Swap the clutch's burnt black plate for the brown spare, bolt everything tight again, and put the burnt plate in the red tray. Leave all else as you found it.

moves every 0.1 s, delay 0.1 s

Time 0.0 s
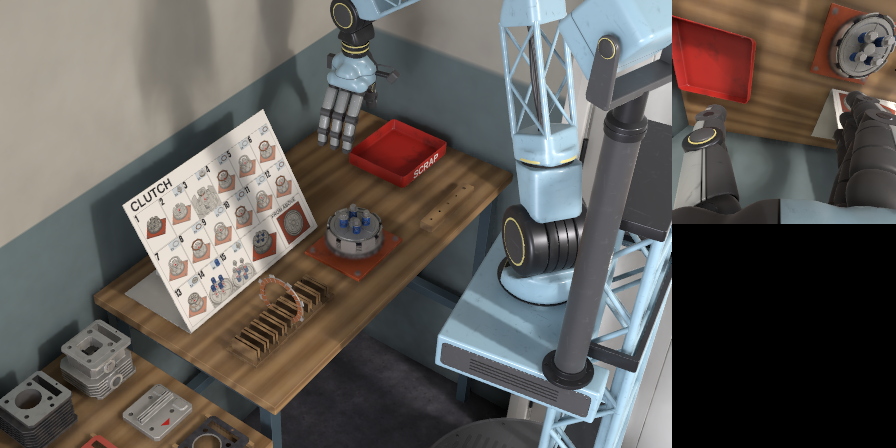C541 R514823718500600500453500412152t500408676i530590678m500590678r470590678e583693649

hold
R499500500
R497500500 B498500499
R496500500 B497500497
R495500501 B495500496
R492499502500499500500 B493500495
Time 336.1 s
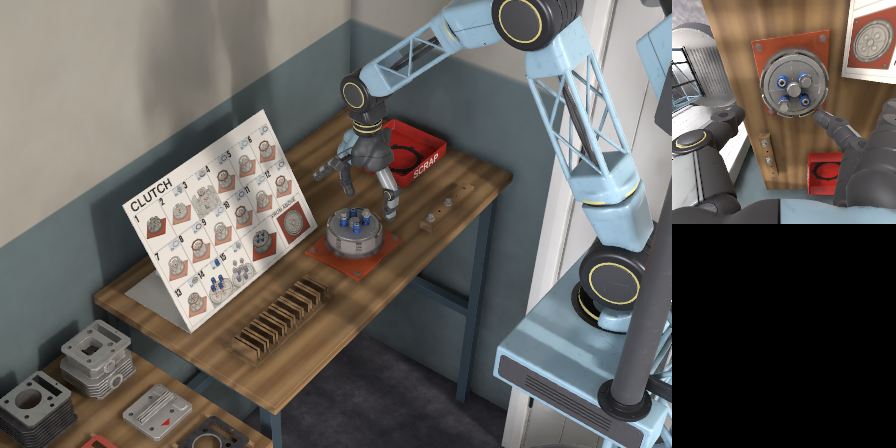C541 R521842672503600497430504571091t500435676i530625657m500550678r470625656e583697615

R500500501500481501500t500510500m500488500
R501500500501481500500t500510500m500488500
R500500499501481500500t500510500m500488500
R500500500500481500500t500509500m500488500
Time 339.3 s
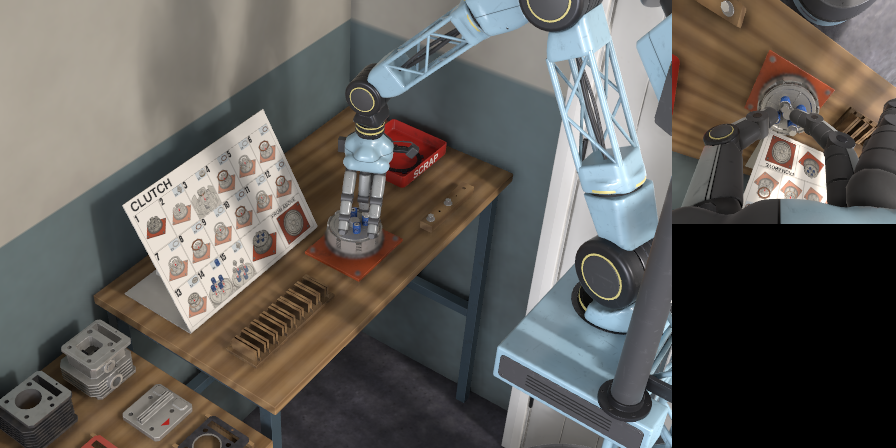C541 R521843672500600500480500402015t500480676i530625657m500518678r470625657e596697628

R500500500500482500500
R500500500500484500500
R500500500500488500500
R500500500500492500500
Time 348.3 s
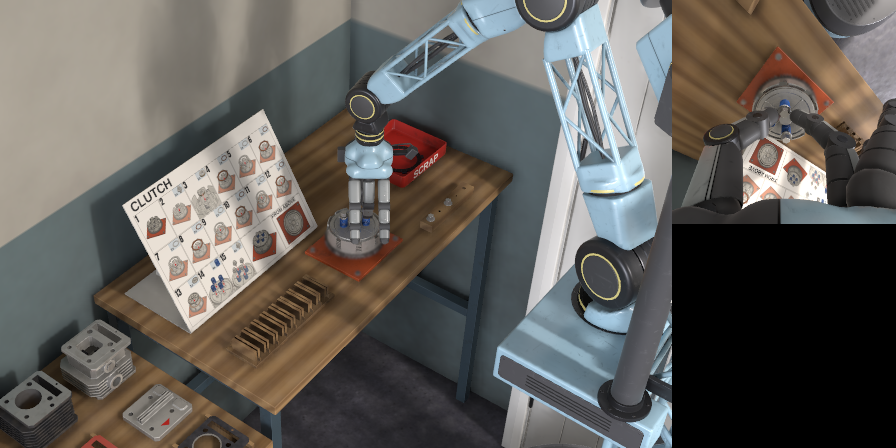C541 R521847672500600500510500401015t500480676i530625657m500518678r470625657e595698631

R500504500500478500500
R500504499
R500502500
hold
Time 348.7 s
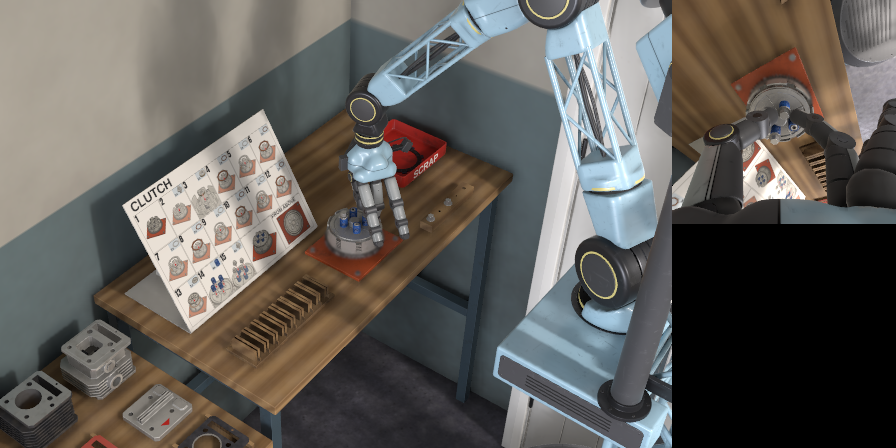C541 R521848672500600500538500408015t500480676i530625657m500518678r470625657e596699634

hold
hold
Rt500504500m500497500
R500501500t500506500m500496500
Rm500496500
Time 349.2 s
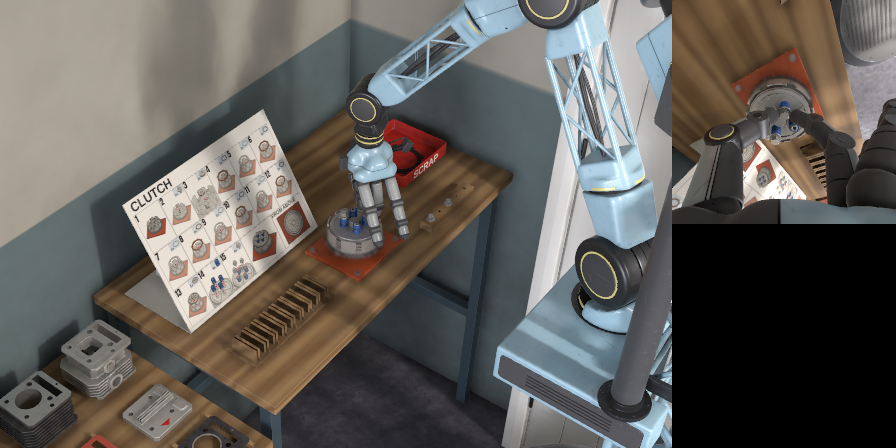C541 R521848672500600500538500407013t500481676i530625657m500517678r470625657e596699635

Rt500506500m500501500
Rt500503499i500499501m500496499r500499501
R501500500500503500500t500506497i500495504m500490496r500496504
R501501499500520500500t500508496i500493506m500484494r500493506
R500500499500539500500t500509496i500493506r500492507e490497486
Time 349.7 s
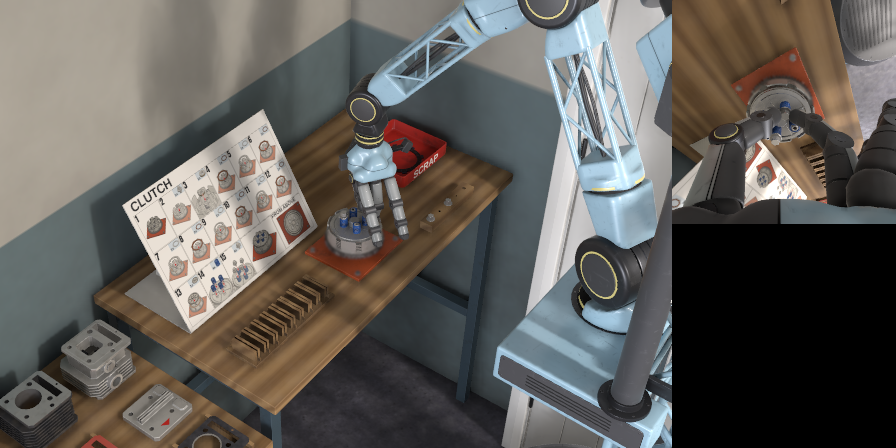C541 R521848672500600500536500407009t500484676i530623658m500516678r470624658e596699635

R500500499499549500500t500510496i500492506r500490508
R500500500500550500500i500492506r500492506
R500500500500550500500i500492506
R500500500500550500500i500492505r500495503
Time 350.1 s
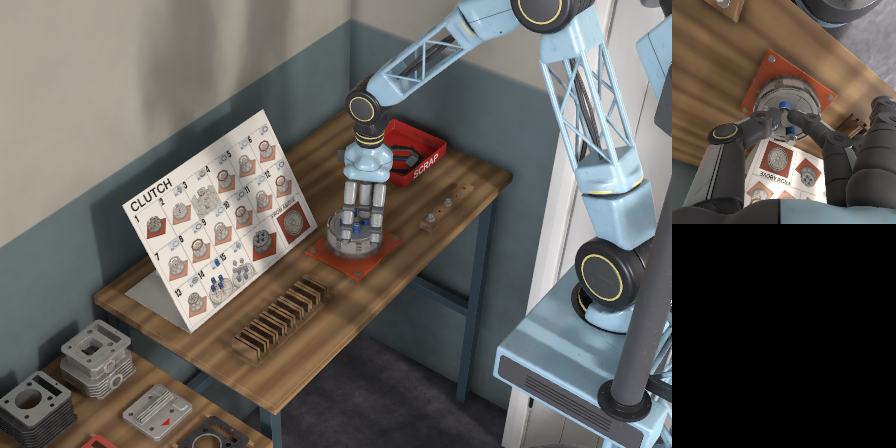C541 R521848672500600500476499403007t500484676i530614665m500514677r470613667e592698629

R500500500500549500500i500492505
R500500500500549500500i500493504
R500500500500549500500i500493504r500496503
R500500500500549500500i500494503r500494503
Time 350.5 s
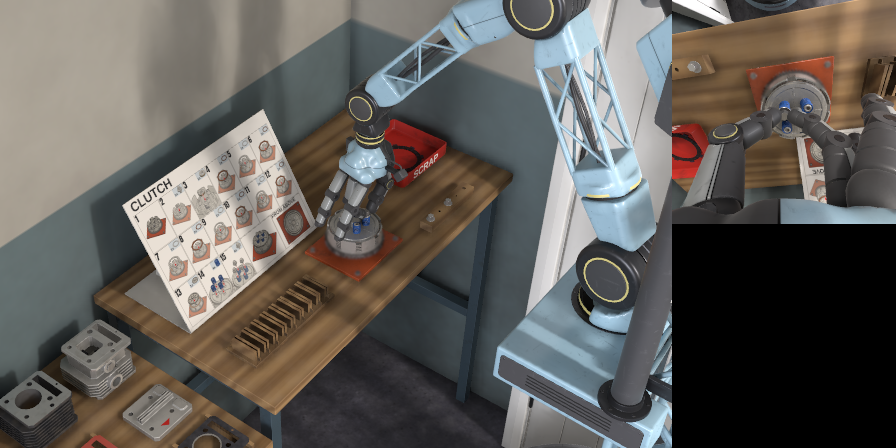C541 R521848672500600500419500441007t500484676i530605671m500514677r470608670e588698624

R500500500500549500500
R500500500500549499500i500496502r500499500
R500500500500549499500i500496502r500497501e487501485
R500501500500549500500i500496502r500495502
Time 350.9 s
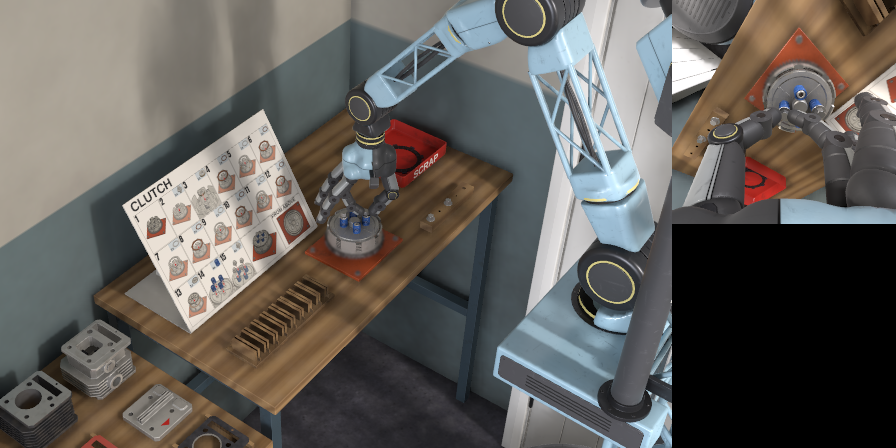C541 R521848672500600500400500507007t500484676i530599674m500514677r470602673e585698619

R500500500500549500500
R500500501500549500500r500495502
R500501500500549500500
R500500500500550500500
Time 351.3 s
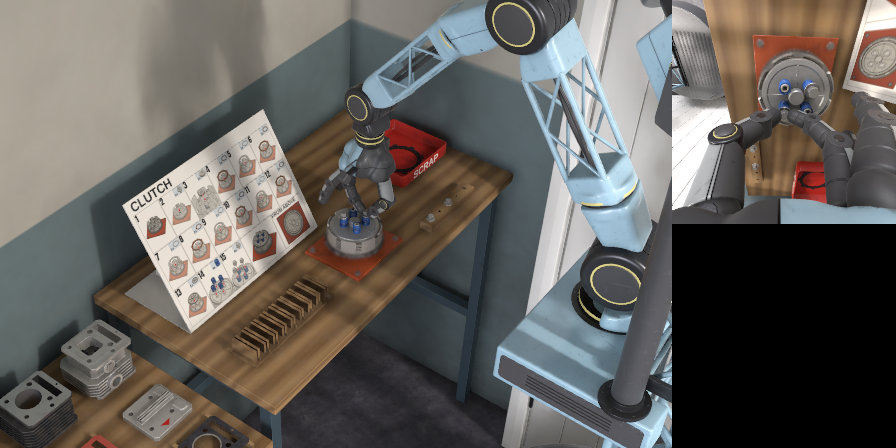C541 R521848672500600500428500569007t500484676i530596676m500514677r470597675e580698613

R500500501500551500500
R500501501500551499500
R500501500500551500500e485505484
R500501500500551500500
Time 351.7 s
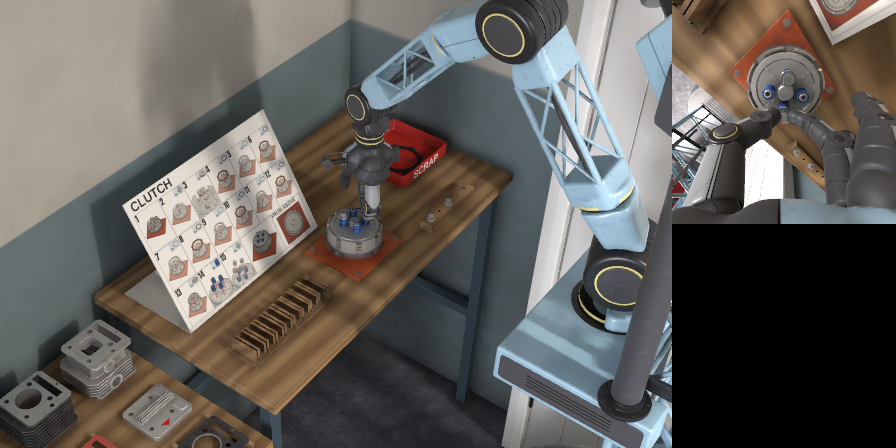C541 R521848672500600500491500600007t500484676i530596676m500514677r470596676e575699608

R500500500500551500500
R500501501499551500500
R500501500500551500500
R501500500500551500500
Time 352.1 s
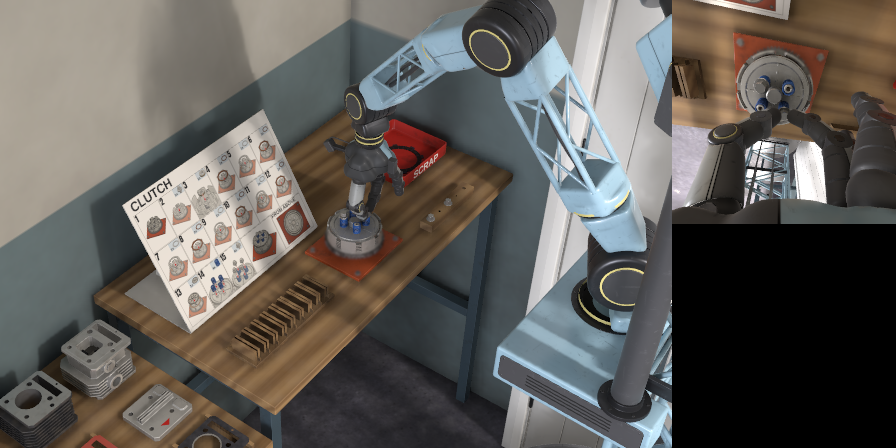C541 R521848672500600500559500581007t500484676i530596676m500514677r470596676e570701602

R501500500500551499500
R500501500499552500500
R500501500500551500500
R501500500500539500500e485509484
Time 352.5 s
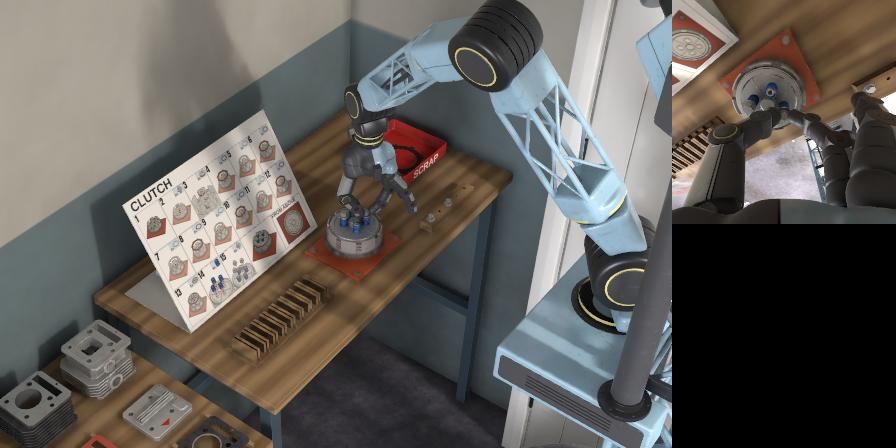C541 R521848672500600500598500521007t500484676i530596676m500514677r470596676e564704595

R501500500500519500500
hold
hold
R500499500t500508497i500499500m500491497
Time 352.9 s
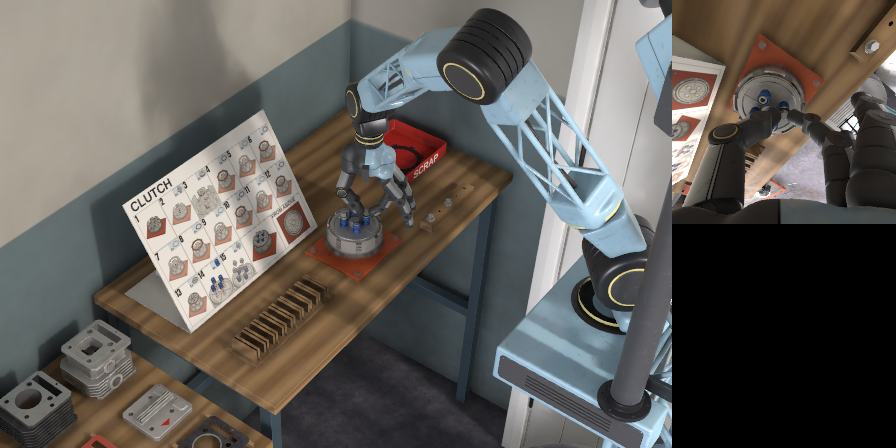C541 R521848672500600500599500486007t500484676i530596676m500514677r470596676e560706591

R500497500t500502499i500499500m500497499
R501496500t500499500i500501500m500501500
R501495500500497500500i500501500
R500496500500480500500t500499500
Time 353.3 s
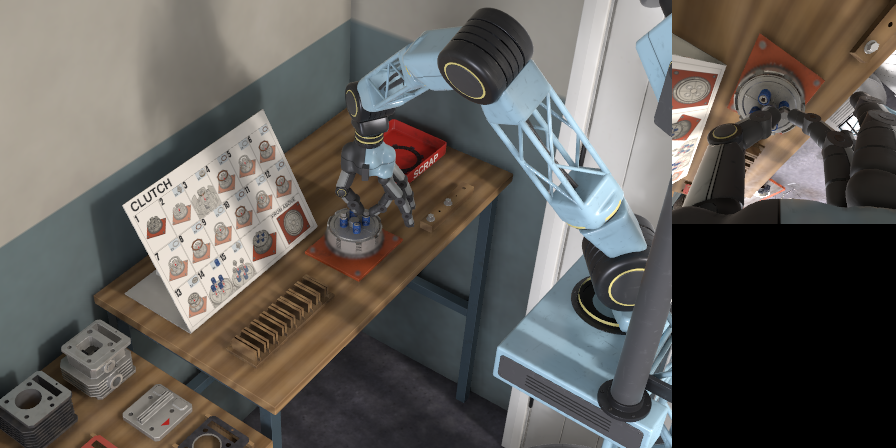C541 R521848672500600500599500486009t500483676i530595676m500515678r470596676e560706591

R500498500500461500500t500499500m500501500
R500500500500450500500t500497500i500503498m500502500r500504498
R500500500500449500500i500508496m500502500r500508496
R500500500500449500500i500510494r500511495
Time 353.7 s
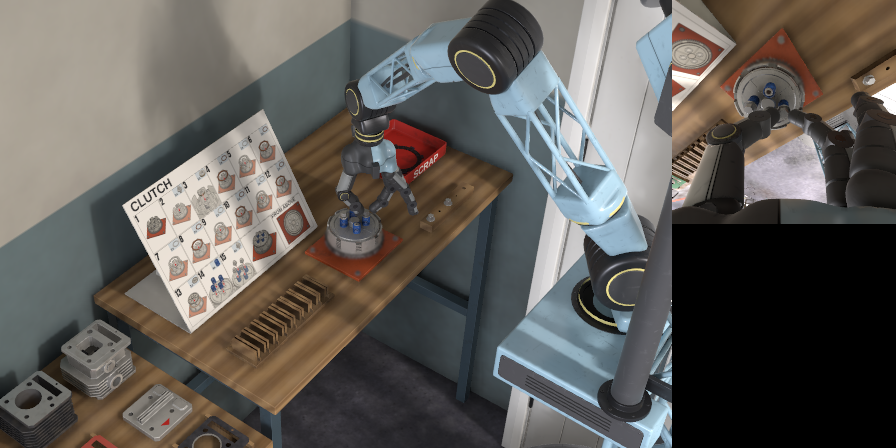C541 R521847672500600500595500531011t500482676i530596676m500516678r470596675e565703595

R500500500500449500500i500516490r500516491
R501500501500449500500i500516489r500517489
R500500500500449500500i500515490m500501500r500514490
R500499500500449501500i500511492r500511491
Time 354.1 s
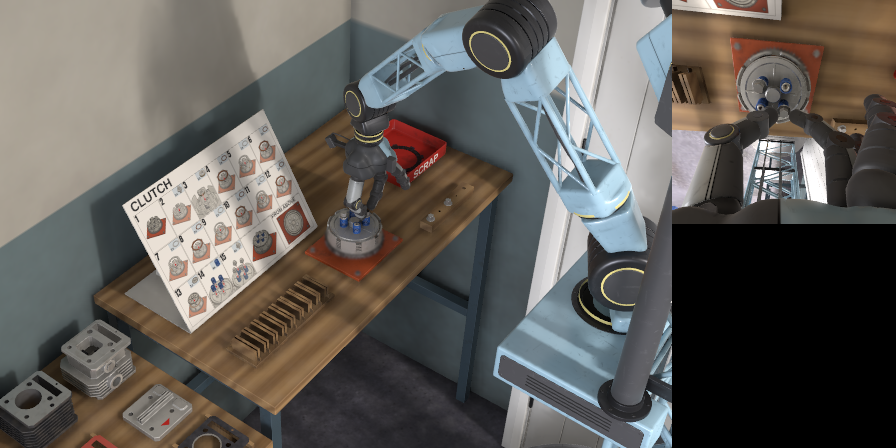C541 R521847672501600500551499586014t500480676i530611667m500517678r470612667e571700602

R500499500500449501500i500508494r500507494
R501500500500450500500
R500500500500450500500
R500500500500451500500i500501499r500501499
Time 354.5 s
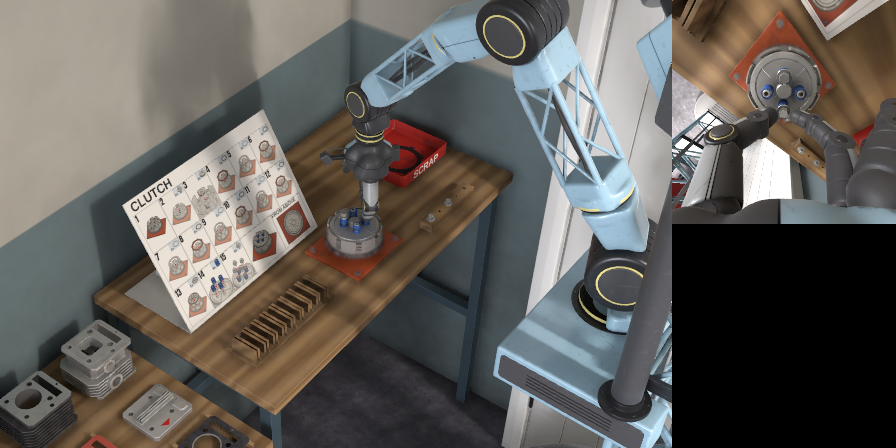C541 R521847672500600501481499598015t500480676i530624658m500518678r470623658e577698608

R501499501500451500500r500501499
R500500500500451500500
R500500500500451500500
R500500500500451500500
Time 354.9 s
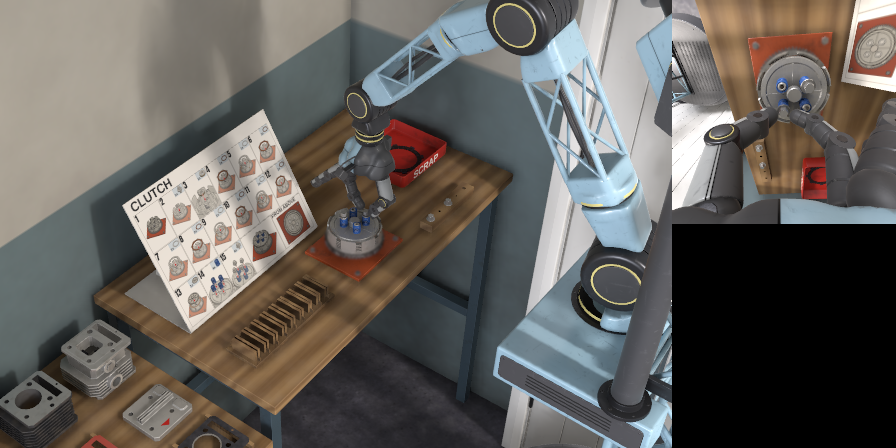C541 R521847672500600501422499563015t500480676i530624657m500518678r470624657e581698613

R500500500500451500500
R500500500500451500500e507500510
R501500500500451500500
R500500500500451500500
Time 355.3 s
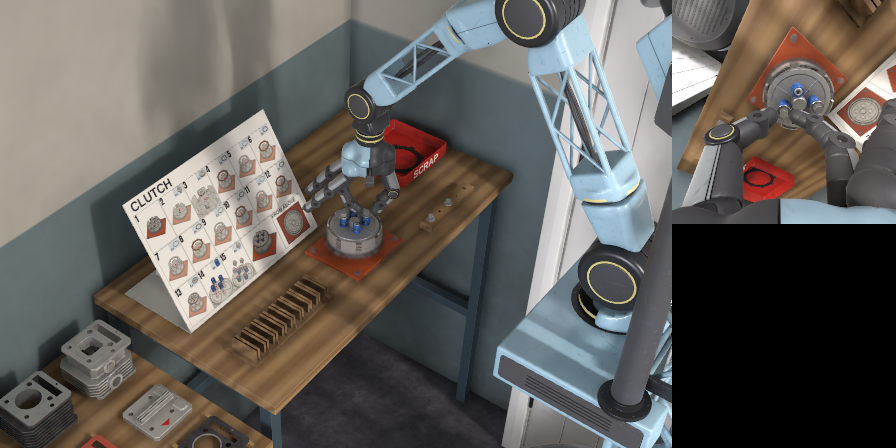C541 R521847672500600500400500498015t500480676i530624657m500518678r470624657e585697618

R500500501500451500500
R500500500500451500500
R500500500500452500500
R500500500500452500500
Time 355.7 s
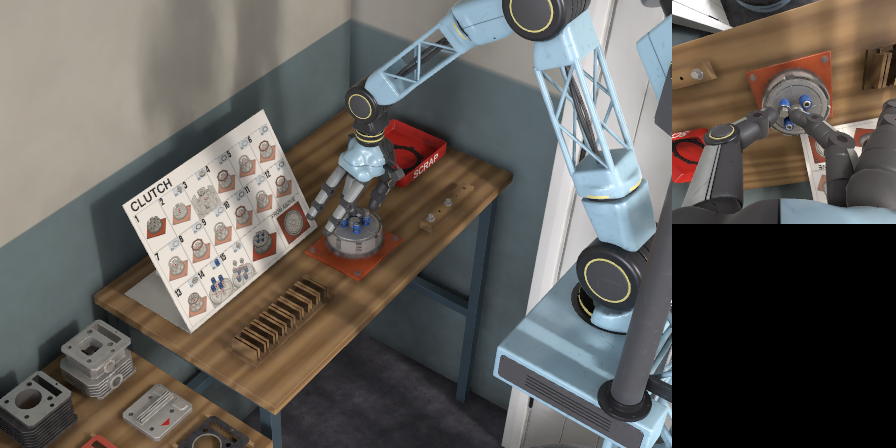C541 R521847672500600500425500434015t500480676i530624657m500518678r470624657e589697623

R500500500500451500500
R500500500500451500500
R501500500500451500500
R500501500500451500500
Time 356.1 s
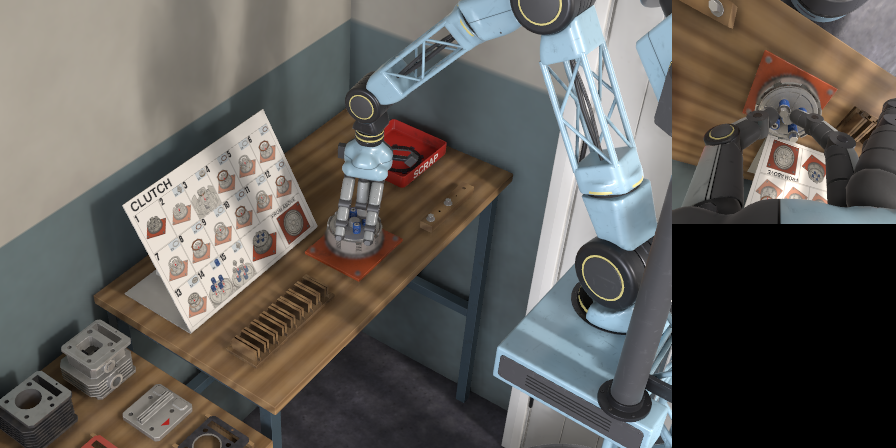C541 R521847672500600500484500401015t500480676i530624657m500518678r470624657e593698629

R500503500500460500500
R500505500500478500500
R500504500
hold
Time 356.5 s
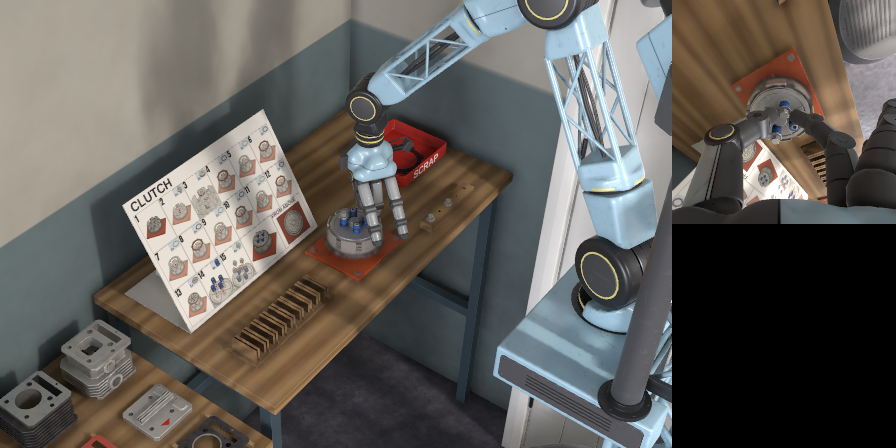C541 R521848672500600500537500407015t500480676i530624657m500518678r470624657e596699634

R500501500
hold
hold
R500499500500500500500t500503499
